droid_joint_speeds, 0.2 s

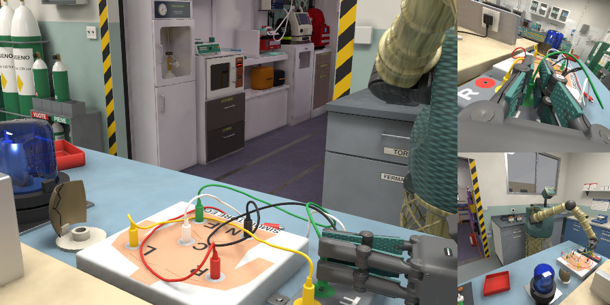R joints 123 -19 21 86 -85 -104 -34, 808 -72 89, 27 -96 1, -96 -27 0, 11. Torso joints 526. Base. Camera 1273 105 360, -78 -55 -29, -58 82 0

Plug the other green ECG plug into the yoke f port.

[-0.05, -0.02, -0.02, -0.02, 0.00, 0.01, 0.02, 0.95, 0.000, 0.000, 0.000, 0.00]
